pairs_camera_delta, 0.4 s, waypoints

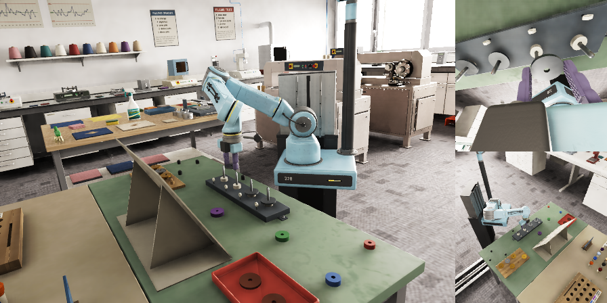R 25 49 1104, 8 95 30, -52 -21 82, 47. Base. Camera 481, -8 -95 -29

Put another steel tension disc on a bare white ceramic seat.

position x=+15 y=+9 z=-3 rotation rx=-0.2 ry=+0.0 rz=+0.0 grip=-8
